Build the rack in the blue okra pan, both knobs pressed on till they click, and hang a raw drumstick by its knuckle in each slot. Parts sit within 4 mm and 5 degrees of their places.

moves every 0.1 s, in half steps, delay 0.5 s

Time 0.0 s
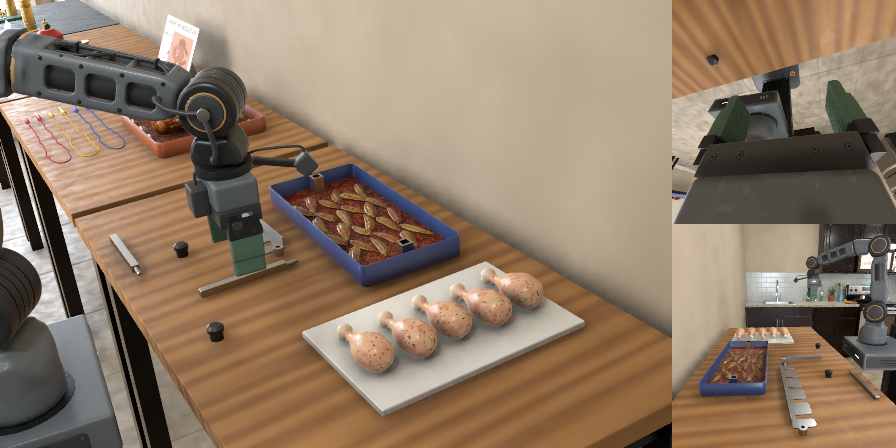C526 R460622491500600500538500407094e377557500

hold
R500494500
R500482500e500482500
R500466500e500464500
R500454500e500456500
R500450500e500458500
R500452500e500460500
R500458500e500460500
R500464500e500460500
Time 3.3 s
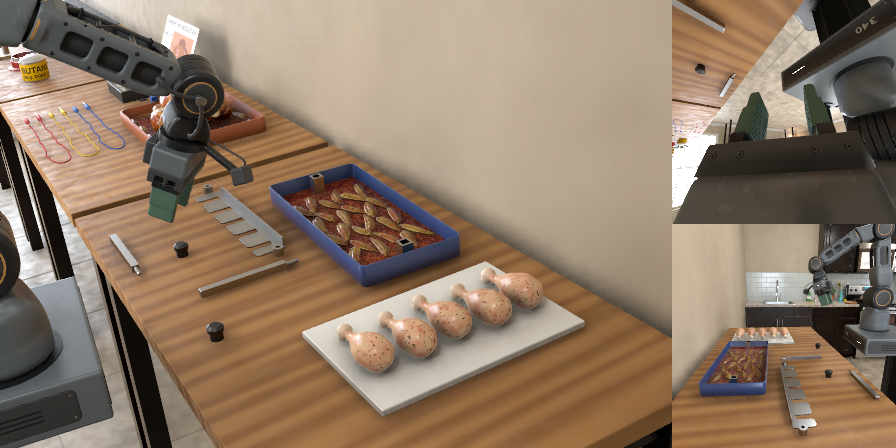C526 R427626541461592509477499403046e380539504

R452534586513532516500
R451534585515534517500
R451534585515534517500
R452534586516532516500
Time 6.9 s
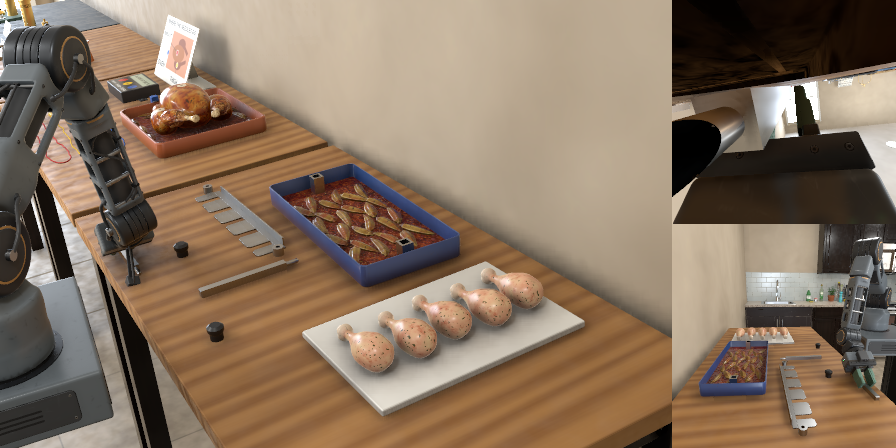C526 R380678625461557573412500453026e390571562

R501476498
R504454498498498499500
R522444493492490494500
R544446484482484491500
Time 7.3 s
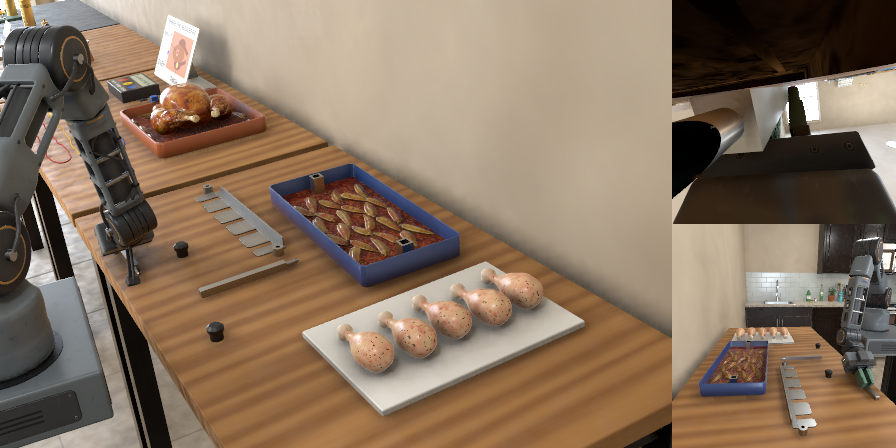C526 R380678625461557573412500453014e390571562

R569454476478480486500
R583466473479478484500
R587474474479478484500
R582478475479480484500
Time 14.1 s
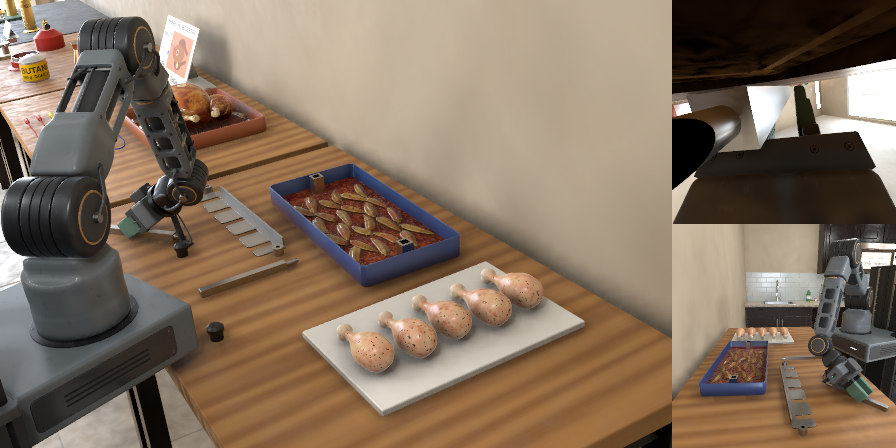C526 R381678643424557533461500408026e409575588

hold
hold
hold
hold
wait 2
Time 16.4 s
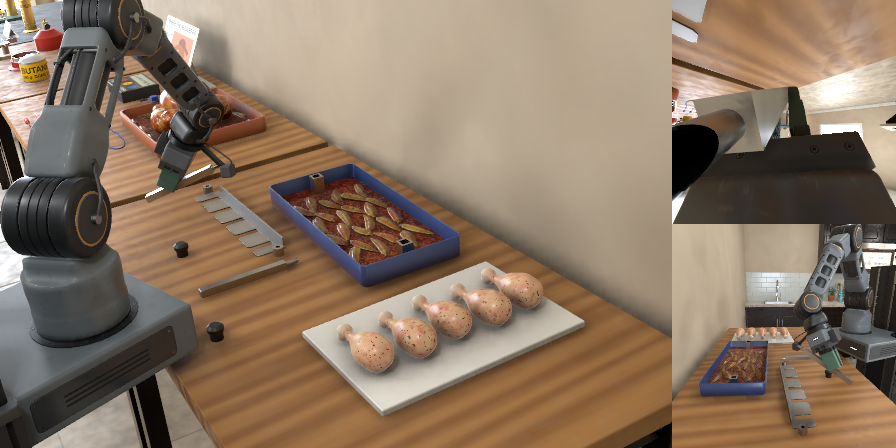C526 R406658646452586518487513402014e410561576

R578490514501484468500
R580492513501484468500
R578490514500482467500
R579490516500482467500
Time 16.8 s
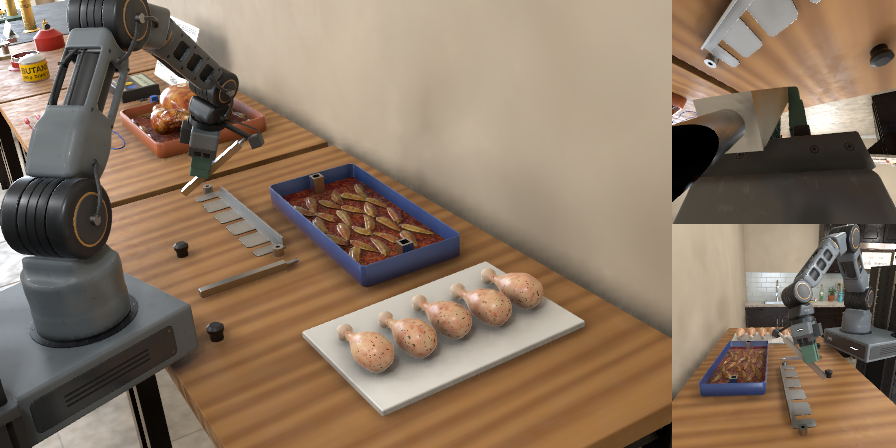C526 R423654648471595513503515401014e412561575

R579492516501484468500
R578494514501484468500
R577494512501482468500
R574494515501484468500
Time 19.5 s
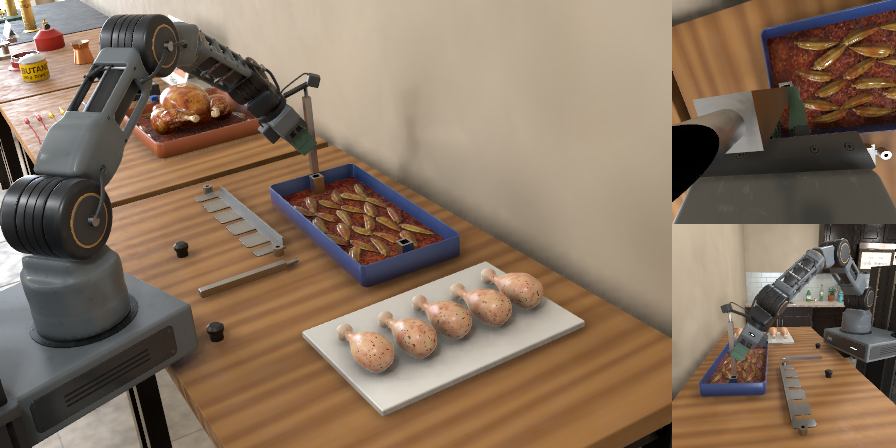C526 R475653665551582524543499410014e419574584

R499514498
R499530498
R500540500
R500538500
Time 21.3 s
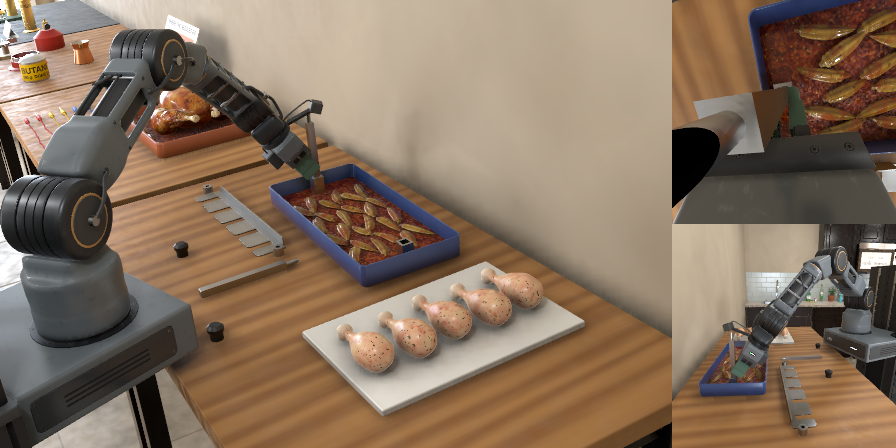C526 R475667665552582525543500410016e421581588

R487480494
R475460487498500501500
R466448477495500510500
R464450466490500521500
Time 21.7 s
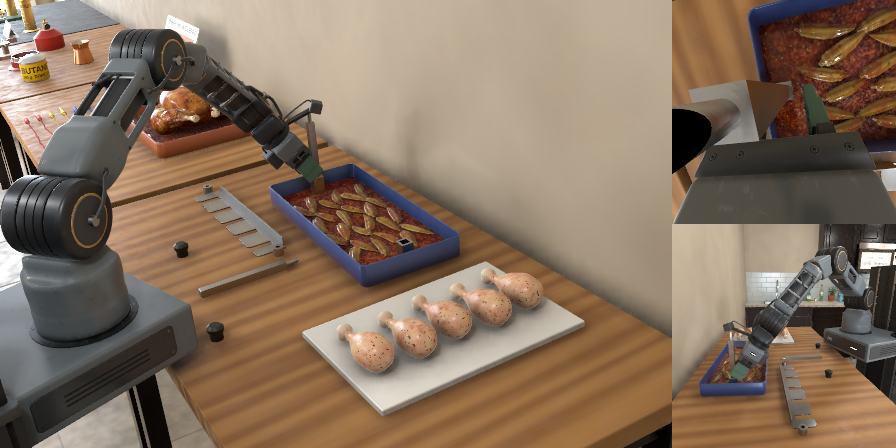C526 R475667665552582524543500410046e421581588

R470464457485500529500
R476478451483500532500
R483488447484498534500
R485492443484498534500
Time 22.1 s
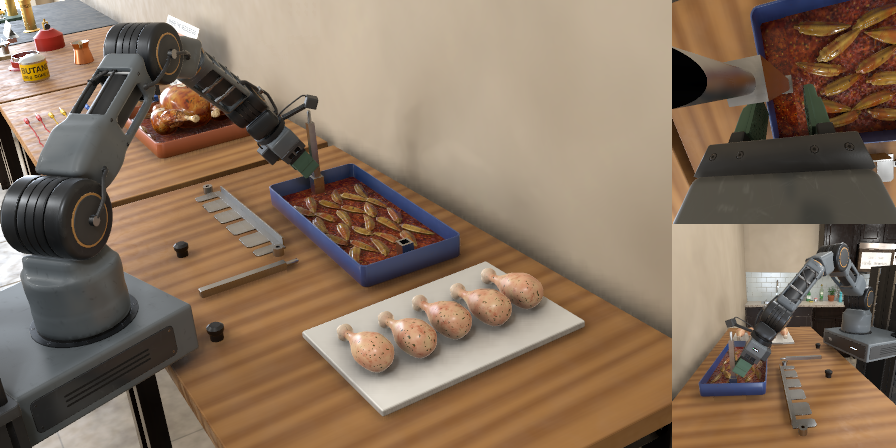C526 R472662664552582524543500410046e419577586

R487496439482500535500
R489500438482500535500
R490502440482500535500
R491502437482500535500
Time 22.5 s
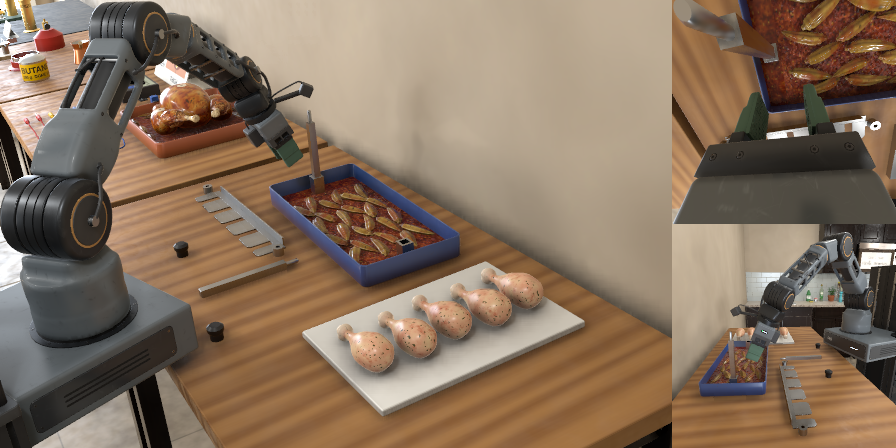C526 R465654655535592516543499410046e418568580

R491502434482498535500
R493502433482498535500
R494504435484500534500
R495504437484500534500
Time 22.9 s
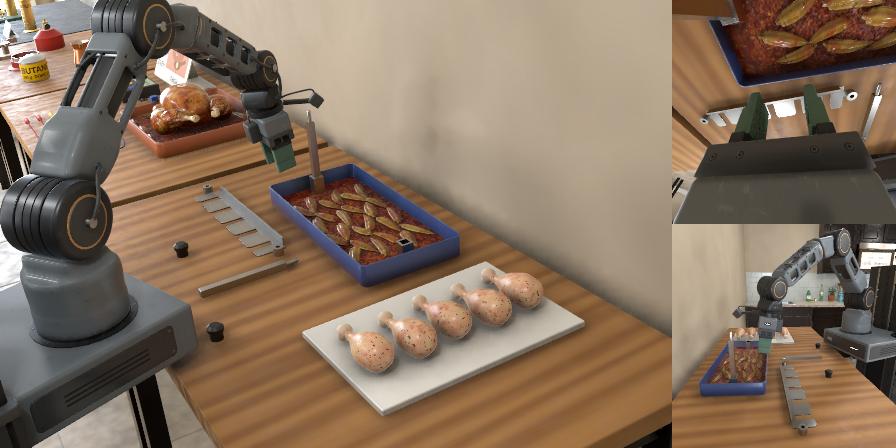C526 R462653642510599504544499410046e421564575

R495502437482500535500
R494502435481500534500
R494502435481498534500
R495500437483498532500
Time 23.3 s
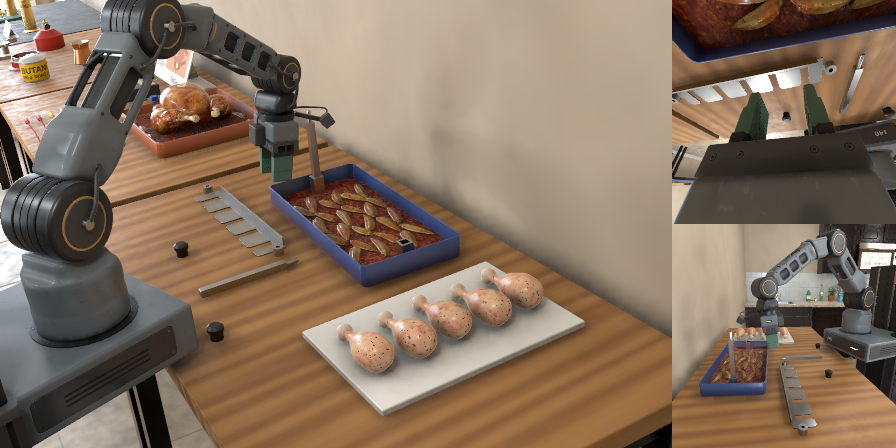C526 R460653629484598491545499411046e426564572

R495500437483500532500
R492500436481500534500
R493496438483498532500
R495496444483498530500
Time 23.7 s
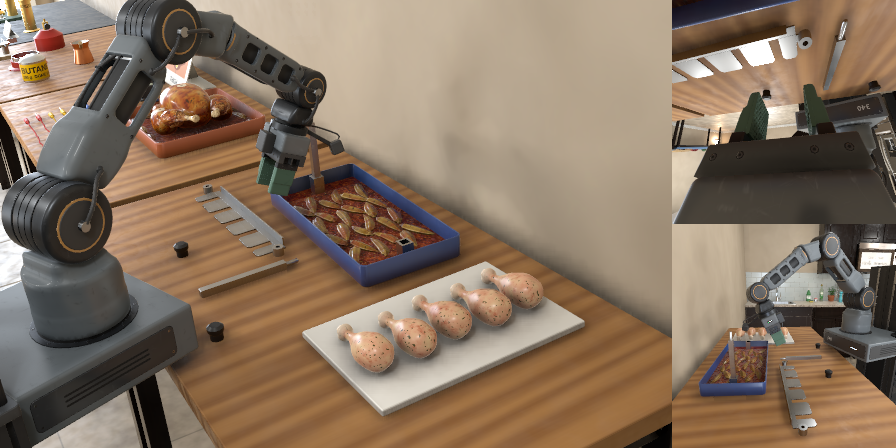C526 R458654615460589480545500411046e432566569

R495496451488500522500
R495496458491500515500
R495496474
R499500491499500503500
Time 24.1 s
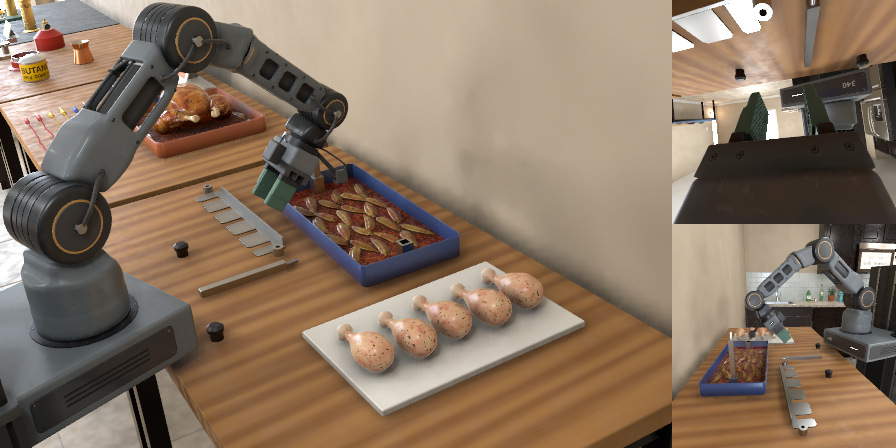C526 R457654601439573469545500411046e438569568

hold
hold
hold
hold
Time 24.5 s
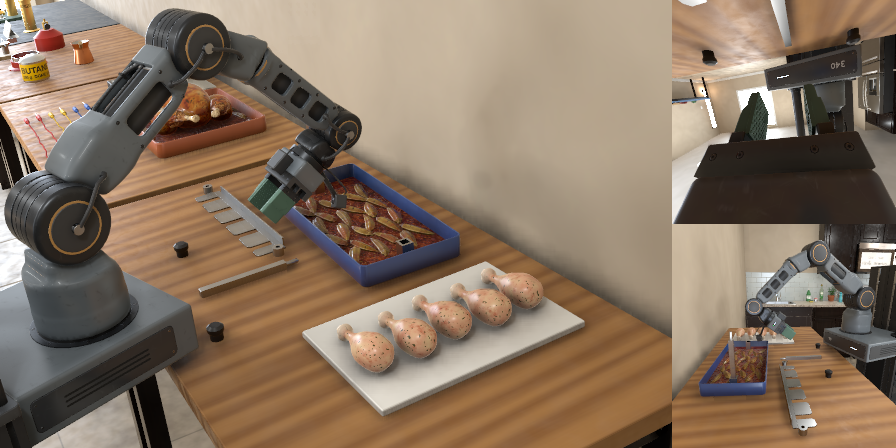C526 R455653590428558463546500411046e442571565

hold
R486518493500498500480
R470538483
R455556474
R447568470
R446572468500498500500
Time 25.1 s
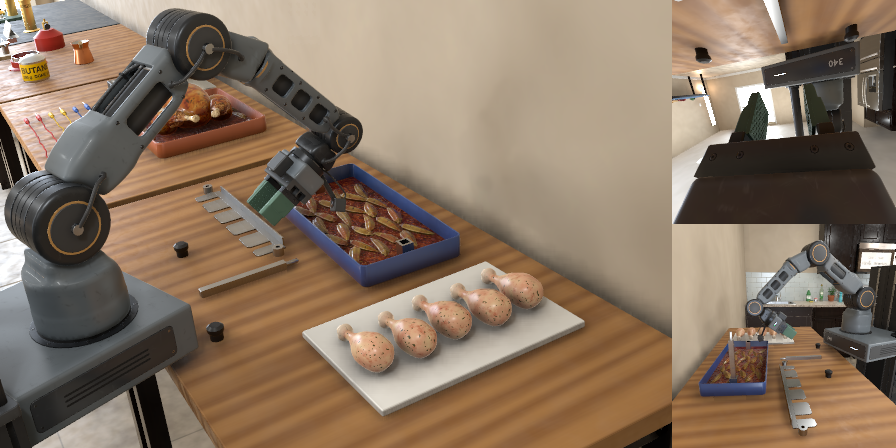C526 R455653589427557463546500411046e442571565

R451572472
R470560483
R488546493
R497526499
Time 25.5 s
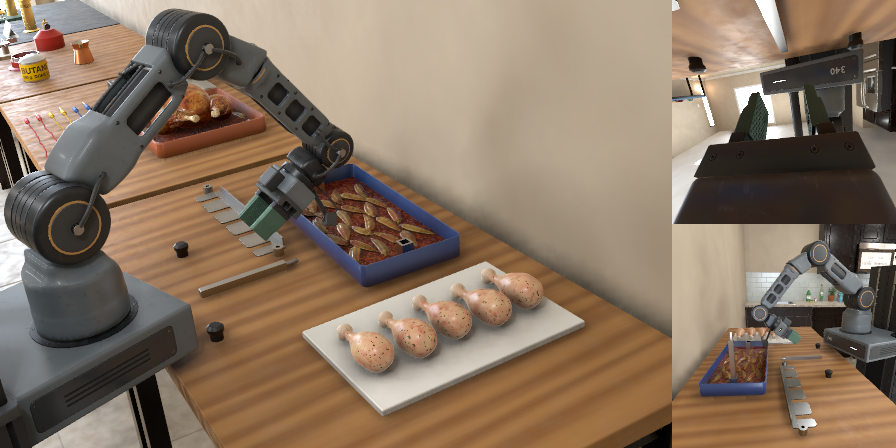C526 R449660585427557462547500412044e441571566

R500508500
hold
hold
R500500500500500500474
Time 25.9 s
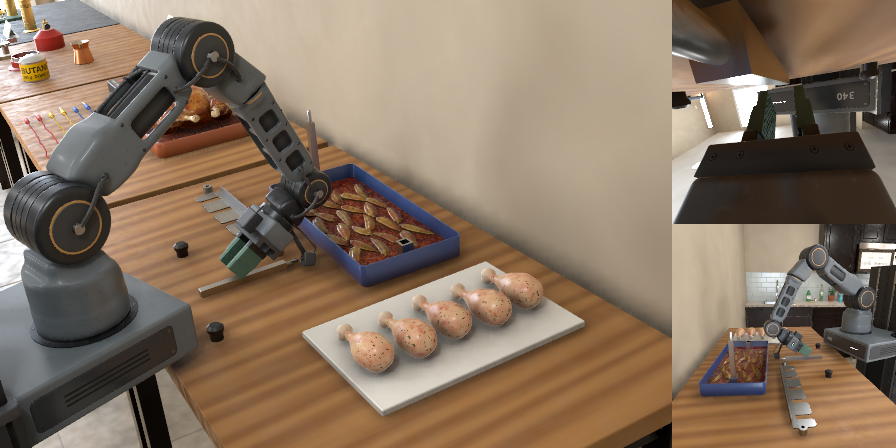C526 R439675580427557461548500412026e443576569

hold
hold
hold
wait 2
R500488500
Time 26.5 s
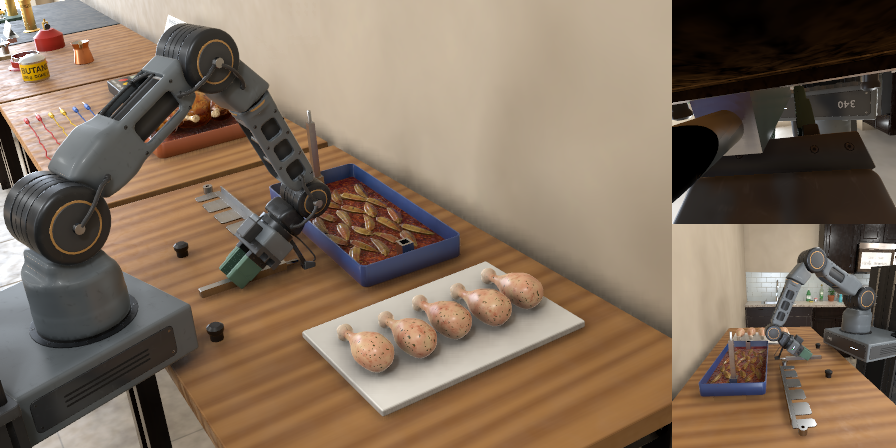C526 R439678579428557461547500412026e443578570

R500464500499500498500
R504450502497506492500
R511450502495516484500
R519458504493522478500
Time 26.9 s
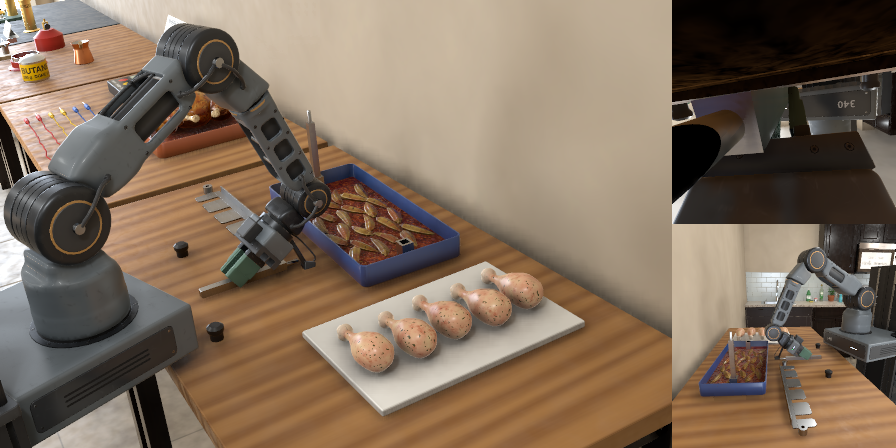C526 R439678579428557461547500412014e443578570

R525466505492524477500
R528472506492524477500
R532474506493524474500
R535478506493526474500
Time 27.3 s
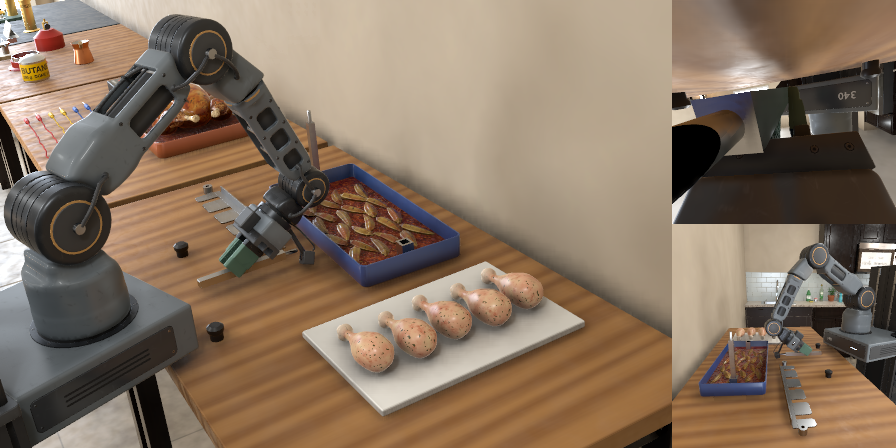C526 R439672580429559462546498411014e441572568

R538480507491526475500
R540482507491524475500
R540482507493524474500
R540484507493524474500
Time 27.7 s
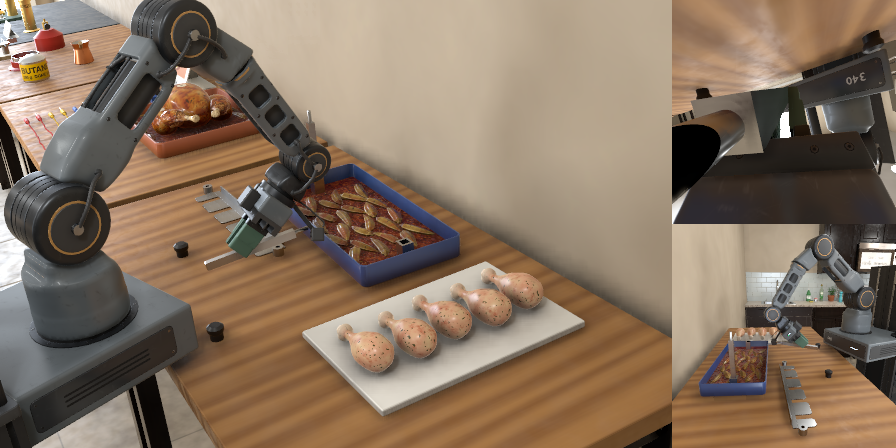C526 R444664581433568470528486405014e438564562

R543484508493524474500
R545486507491524475500
R546488506491526475500
R545488504493524474500
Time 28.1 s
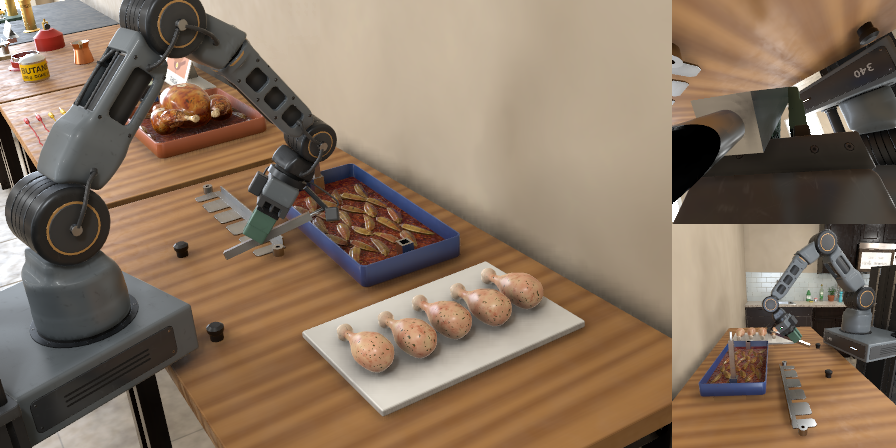C526 R452660582443579477506477403014e435559557

R546488506493524474500
R545490507493524474500
R548490508493526474500
R546490506491526475500
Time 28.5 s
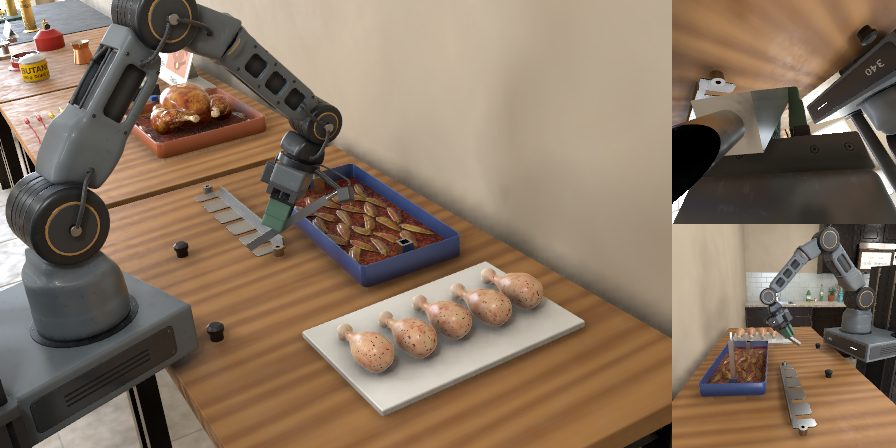C526 R462657584455588482483472406014e434557555

R546490506491524475500
R546492506493524474500
R548492505493524474500
R547492503491524475500
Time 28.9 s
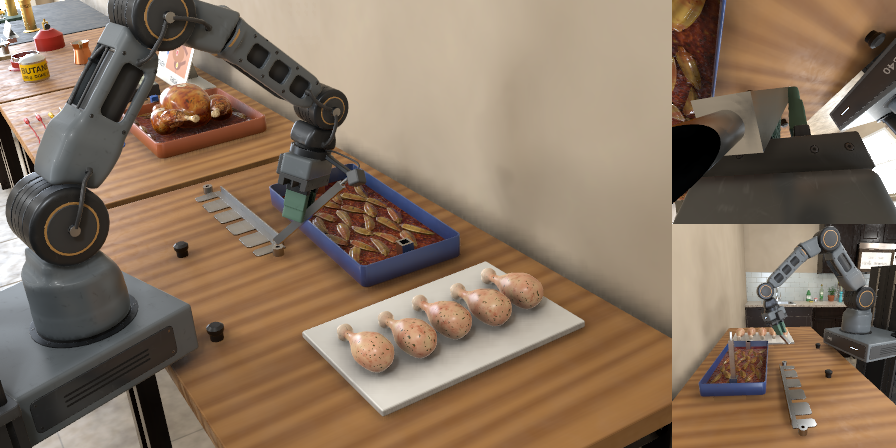C526 R472654585470594483460472413014e433556553

R546492506493524474500
R546494506493524474500
R545494504491526475500
R545494504491524475500
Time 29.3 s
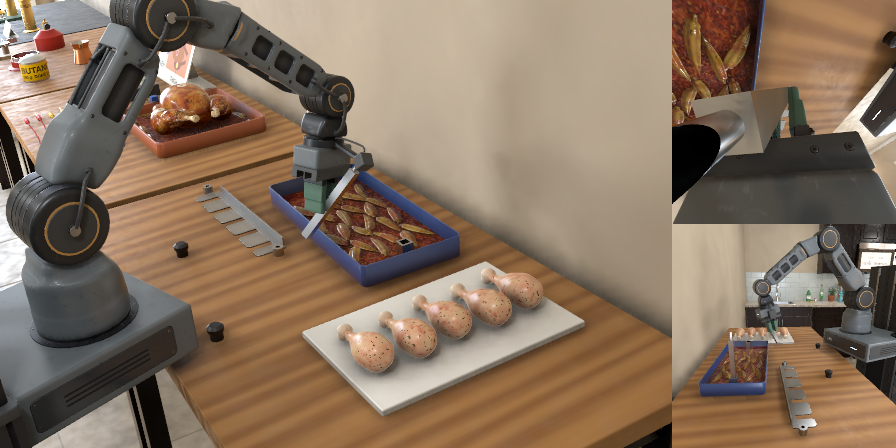C526 R482652586485597482439476424014e434556554

R543494504494522475500
R540494503494520480500
R538496504495514484500
R528498503496508491500
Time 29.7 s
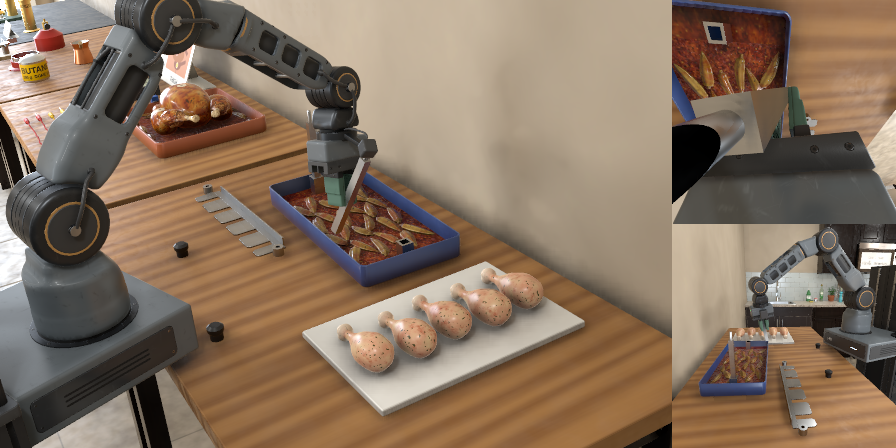C526 R493651587500597477423486438014e435558555

R513498501
hold
R499500498500500500500
hold
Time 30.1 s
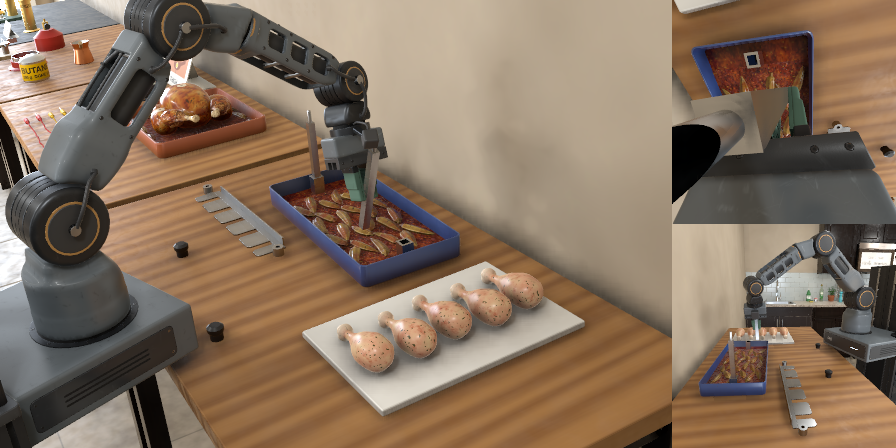C526 R502650588512595470412497454014e438561558

hold
hold
hold
R509502499493500497500
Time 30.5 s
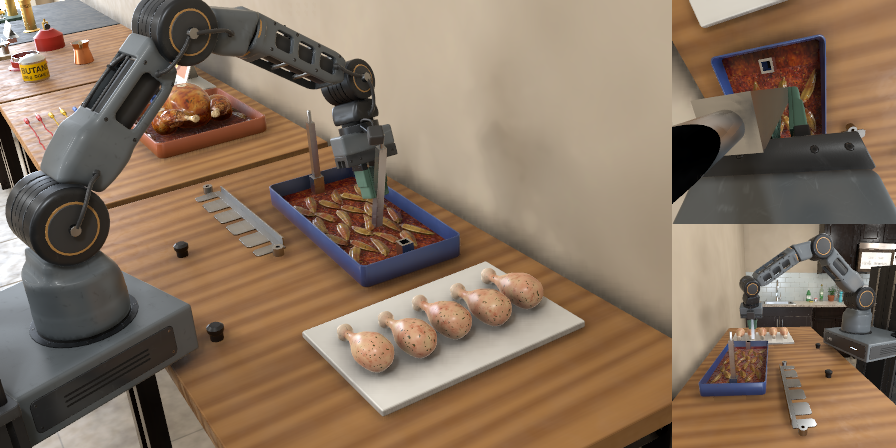C526 R506650588515594468410500457014e439563559

R518506495487500494500
R529510493482500490500
R532510491478500488500
R531510492478500488500
R527510494482500490500
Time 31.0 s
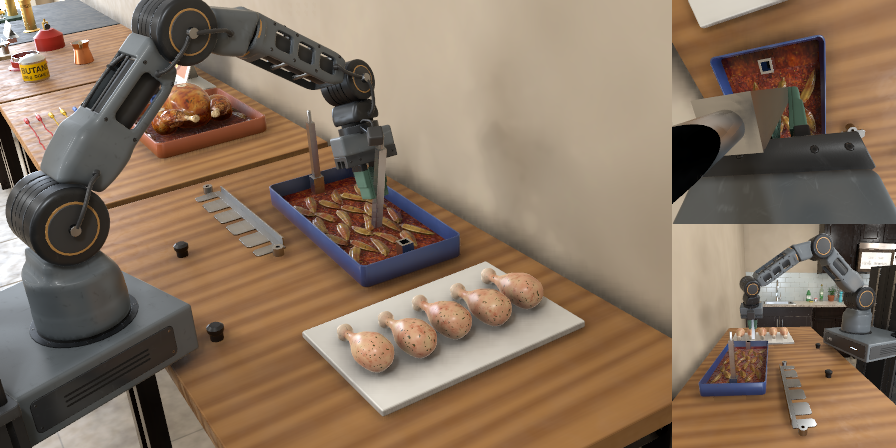C526 R506650588515593468410500457014e439563559

R517512496487500494500
R507516496493500497500
R502516499
R502512499
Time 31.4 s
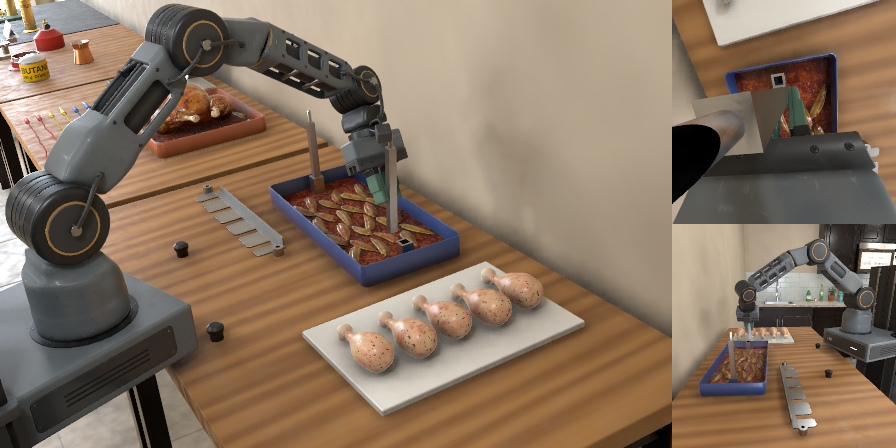C526 R513652586522585453410500457014e443570563

R500506500
hold
hold
R500500500
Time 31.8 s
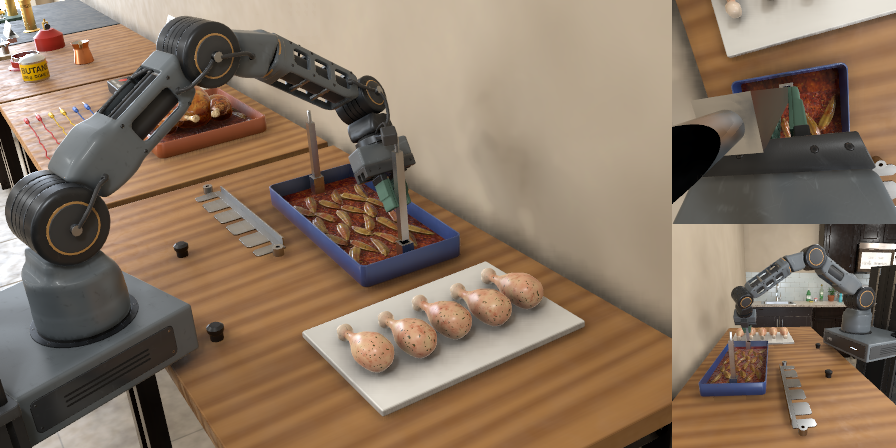C526 R516655585525582448410500457014e445574565

R500502500
R500516500
R498530501
R498538501
R500536500
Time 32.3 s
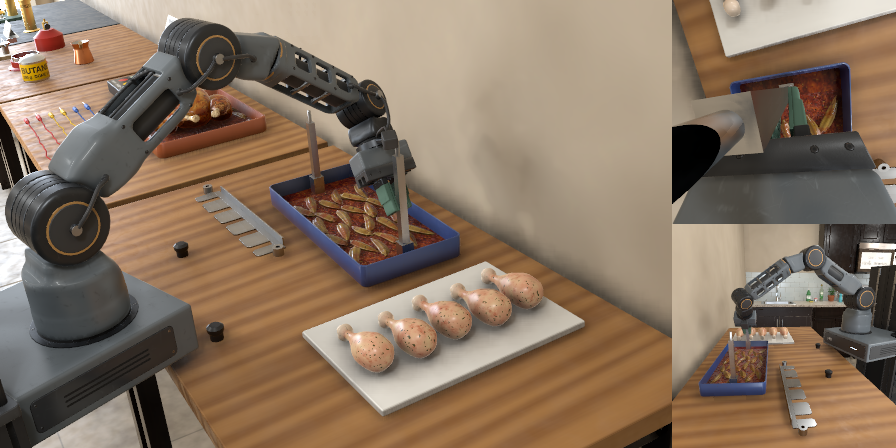C526 R516656585525582448410500457014e445575565

R500530500
R500522500
hold
hold
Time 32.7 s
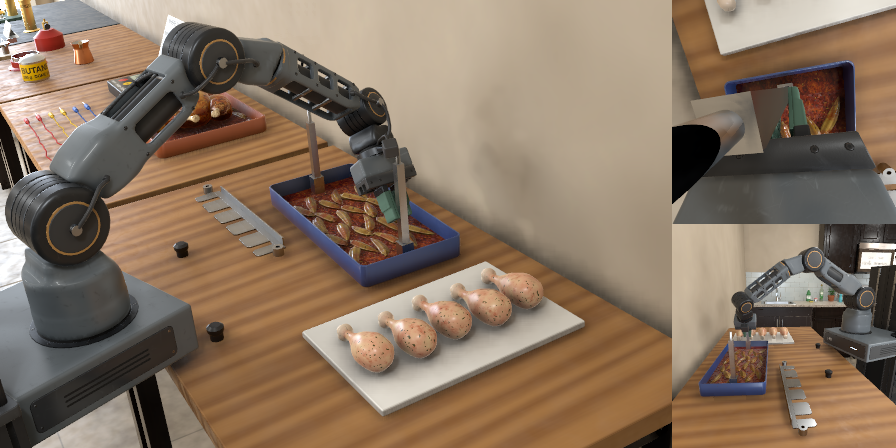C526 R516661585525582448410500457014e446577566

hold
R500500500500500500510
hold
hold
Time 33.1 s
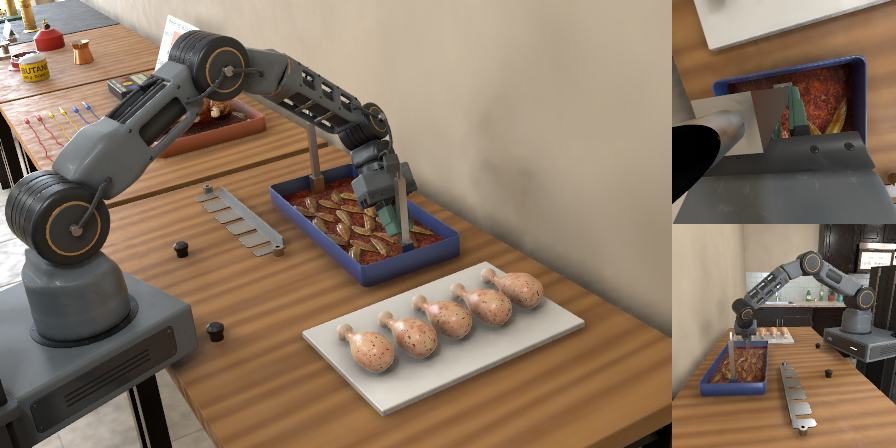C526 R516667585525582448410500457014e448580567

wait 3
R495490508
R491470520
R479452535503500501500
R465446549507500503500
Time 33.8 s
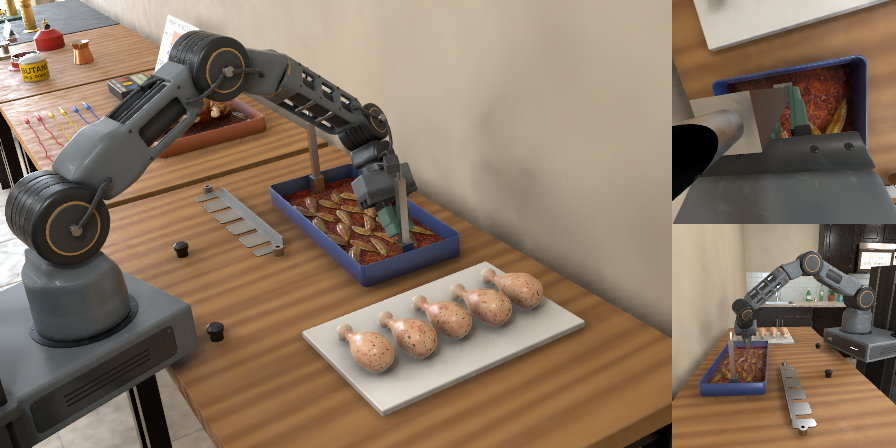C526 R516667585525582448410500457020e448580567

R449452561512500507500
R433470569517498508500
R421488570518498510500
R417500570519498511500
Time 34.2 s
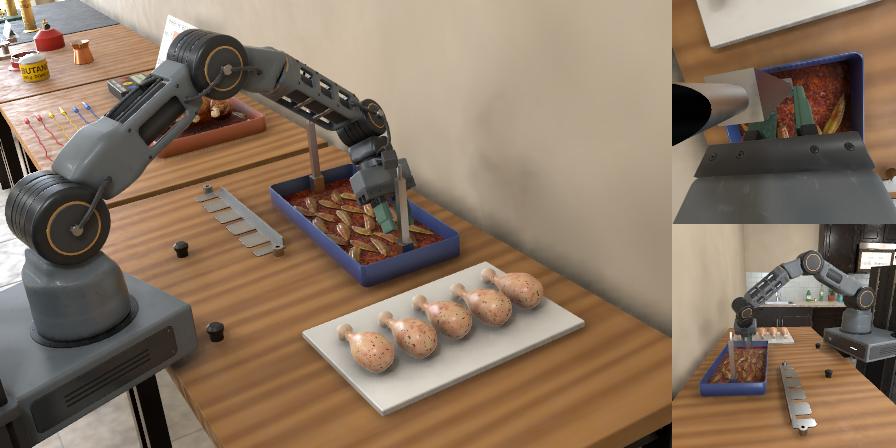C526 R515664587525582448410500457024e447579568

R416506568521498510500
R416512566520500509500
R414514567518500510500
R414516567518498510500
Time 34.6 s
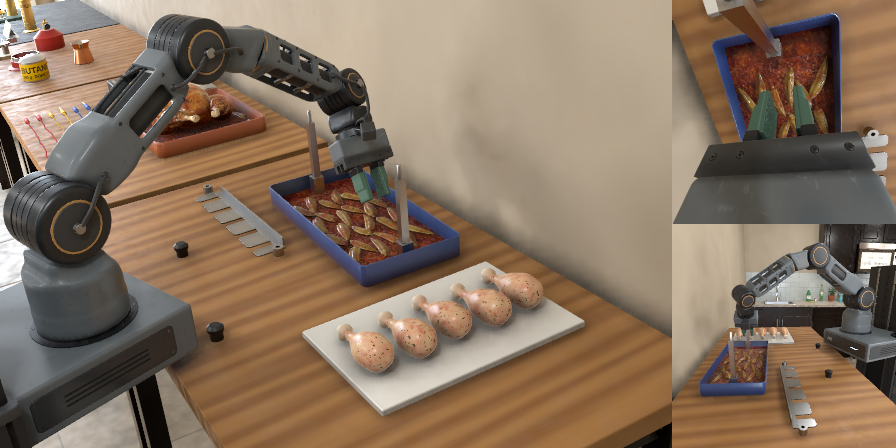C526 R504654600522587456410501456024e440573569

R415516564518498510500
R415514564519498511500
R415516564519498511500
R414516567518498510500
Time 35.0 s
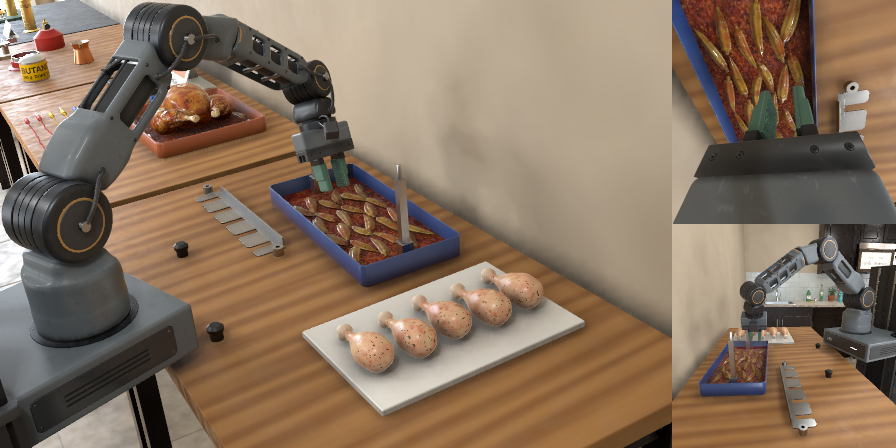C526 R486655615516594469411501455024e432569572

R418512565518498510500
R420510563518498510500
R432508553514500507500
R449504540509500506500
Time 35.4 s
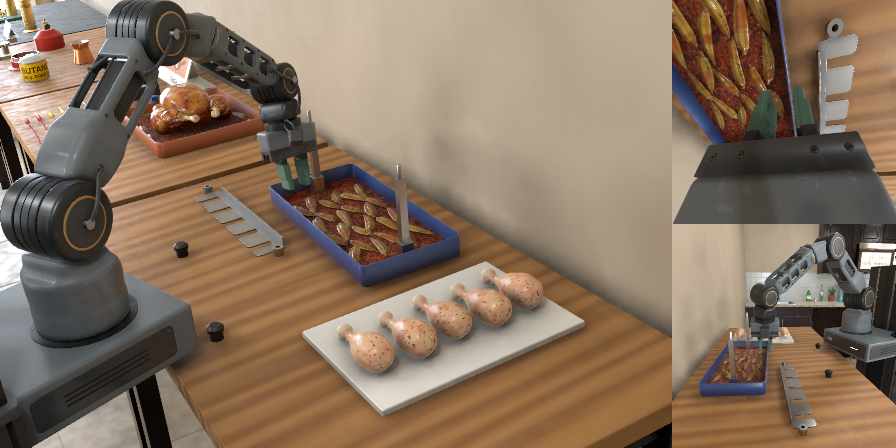C526 R467659629510598482411500454024e425567576

R470502524
R488500510
hold
hold
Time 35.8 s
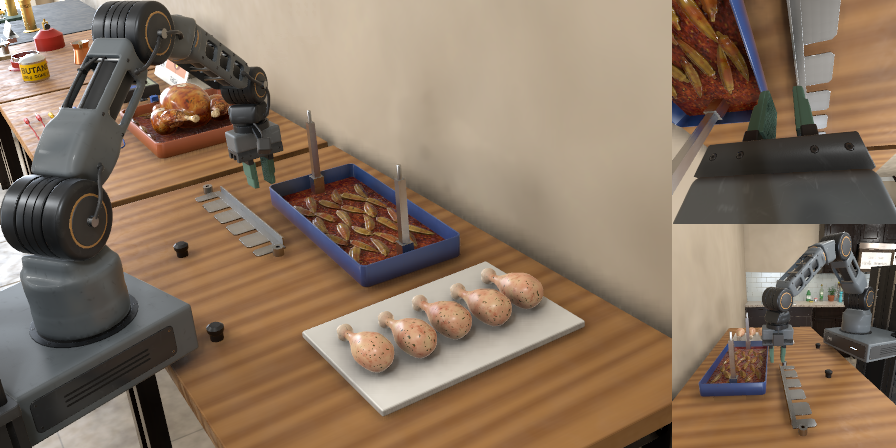C526 R449661644503600496412500453024e418568580

R502500499
hold
hold
hold
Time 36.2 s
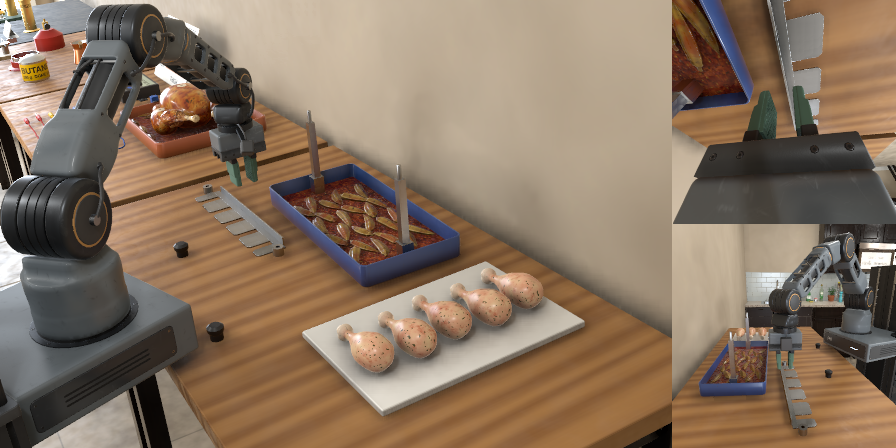C526 R442662650500600499412500453024e415570582

R502522499500500500494
R502548499
R502568499
R502574499
R501564497
R502546499
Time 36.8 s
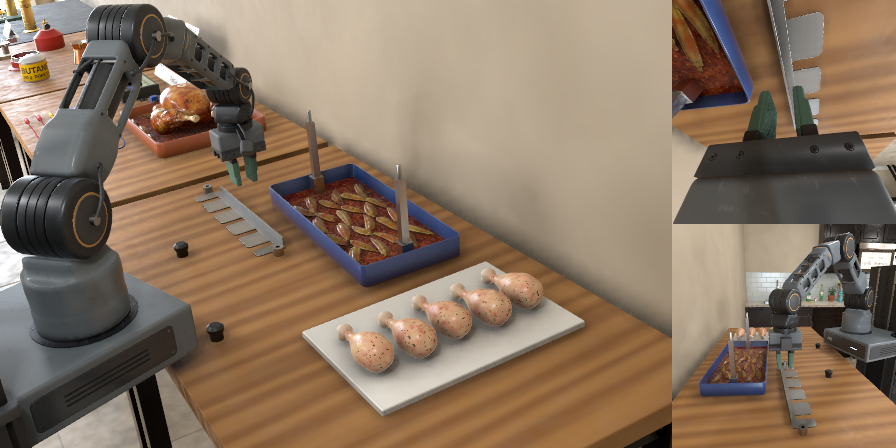C526 R442662650500600500412500453024e415569582

R500524500
hold
hold
hold
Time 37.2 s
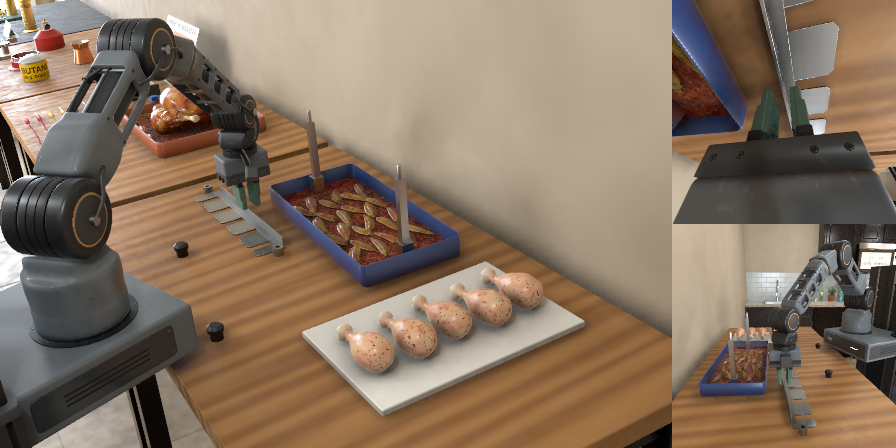C526 R442677649500600499412500453018e417576586

R500500500502500499482
hold
hold
hold
hold
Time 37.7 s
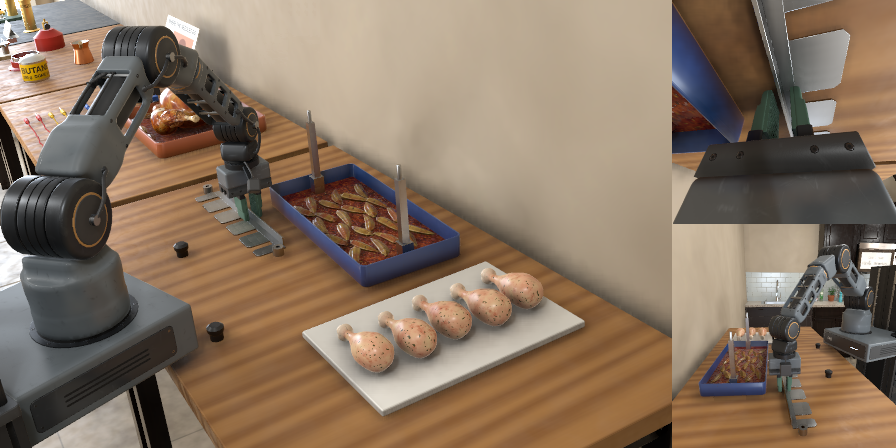C526 R442682649500600499412500453018e418579588

hold
hold
hold
R502496499
R502476499500500500500
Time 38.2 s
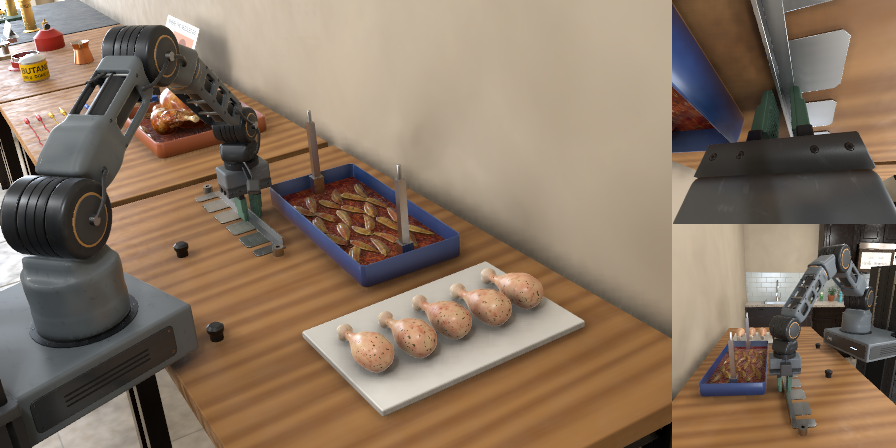C526 R442682649501600500412501453018e418579588

R502448499
R514420496
R528402489
R544400484498502501500
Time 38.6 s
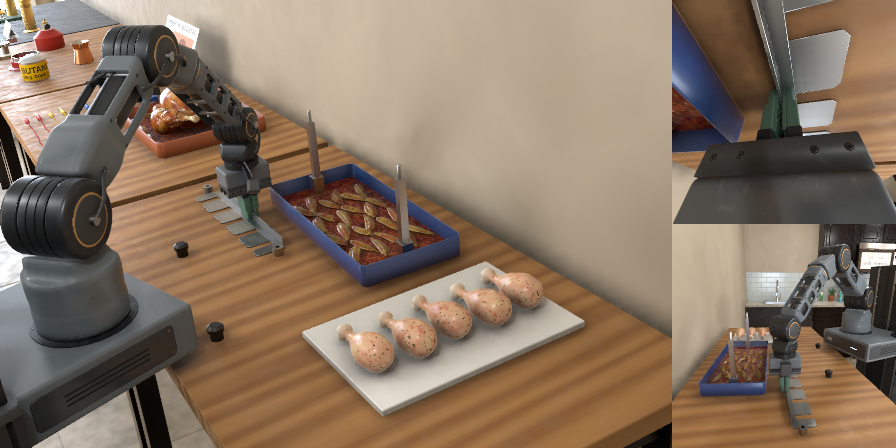C526 R442682649500600500412500453003e418579588

R554406480
R561412477500502500500
R568416476
R573420472500502500500
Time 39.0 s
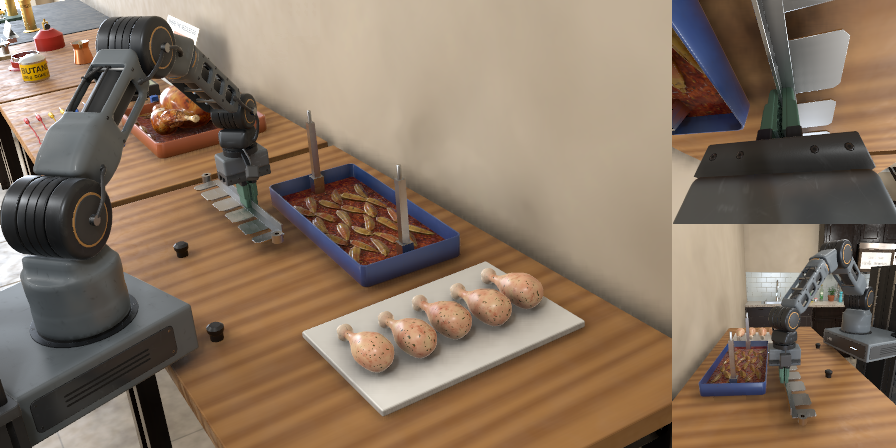C526 R443672649501600500412501453003e417574585

R575426473500504500500
R582432472
R585440469
R588450467500502500500
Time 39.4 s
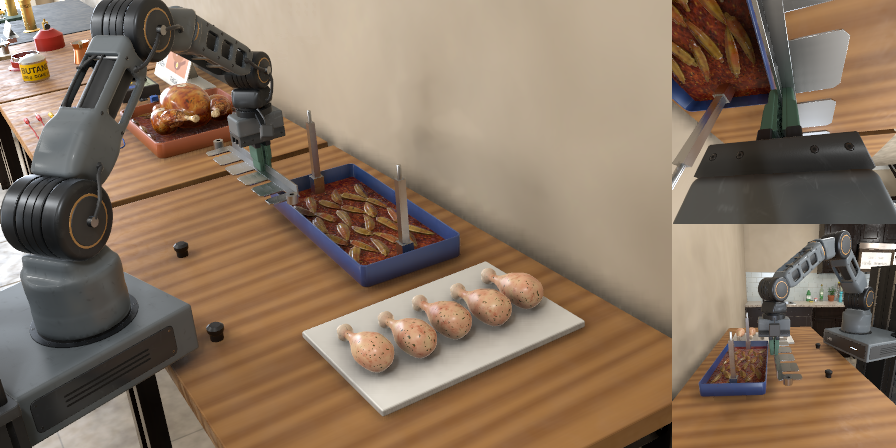C526 R454652645501600500411500453003e420566577

R590460466
R592476465500502500500
R588494467
R569508475500502500500
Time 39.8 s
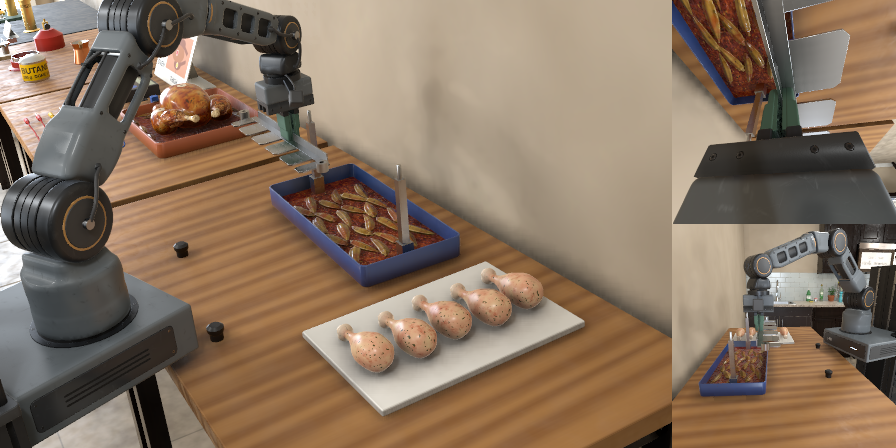C526 R471636638501600500411501455003e425563571

R547514484
R522508493
hold
hold
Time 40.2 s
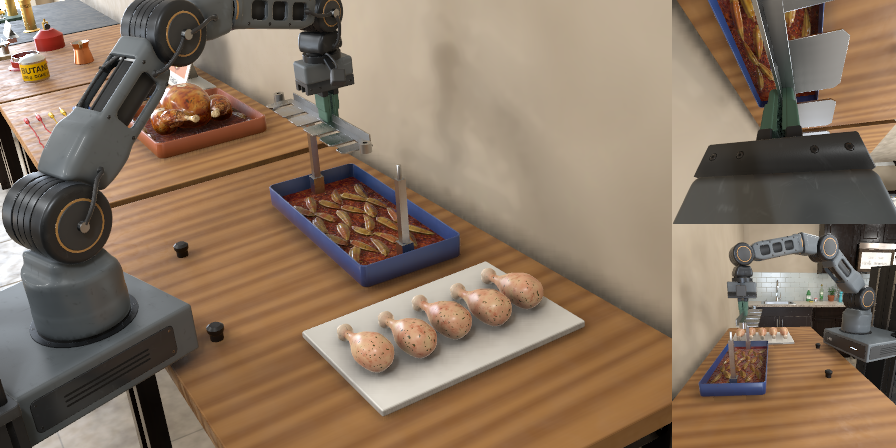C526 R491627631501600500410500456003e434567569

R497498499
R499498498498500501500
hold
hold
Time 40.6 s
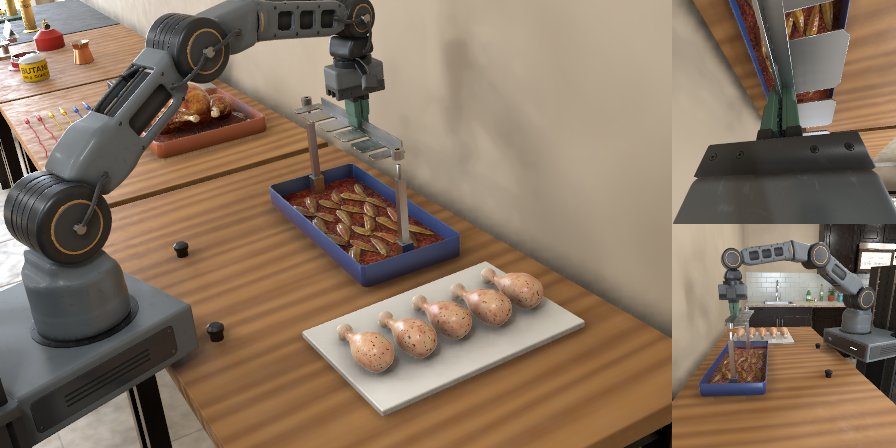C526 R502630627501600500410500457003e441573569

hold
R498508501
R498518501
R500520500
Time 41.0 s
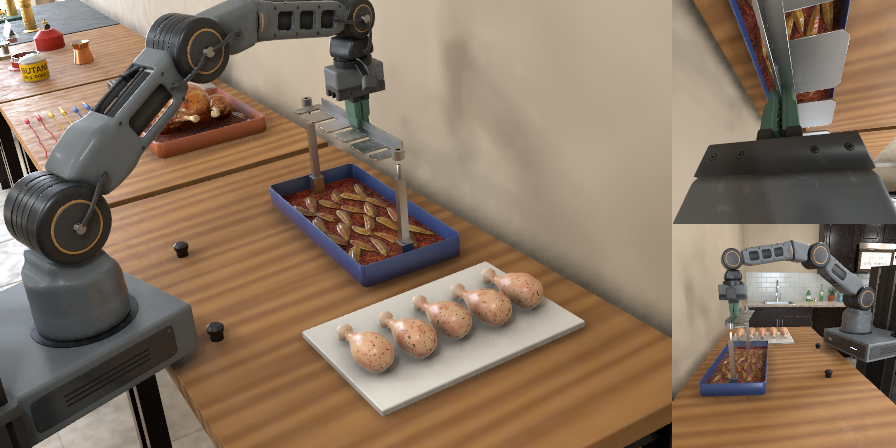C526 R502630627501600500410500457003e441573569

R499512498
R499504498
hold
hold
